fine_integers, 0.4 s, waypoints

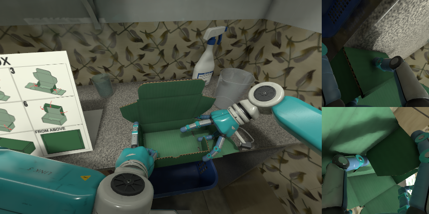R 371 -120 28, -9 70 -71, -8 70 71, 81, tips 0 -22 122, 72 0 121, 0 73 124, -62 0 124. L 317 66 34, 69 9 -72, -13 99 0, 8, tips 0 2 120, 95 0 110, 0 -19 119, -82 0 119. Base. Head 0 45. Camera 157 0 383, 71 0 -71, 0 -100 0
37146,-12019,2769,1714,-28458,-11813,8129,0,-2193,12222,7152,0,12086,0,7276,12358,-6229,0,12433,31702,6623,3442,-1494,23726,621,773,0,222,12007,9450,0,10988,0,-1891,11916,-8188,0,11871,0,0,0,10,7843

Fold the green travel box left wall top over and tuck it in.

37051,-11934,2532,1642,-28444,-11792,7970,0,-2151,12221,5813,0,12446,0,7311,12343,-4743,0,12590,31648,6265,4172,-1608,23733,845,0,0,-1587,10782,8676,0,11606,0,221,10874,-7967,0,11951,-11,2,-2,8,7842
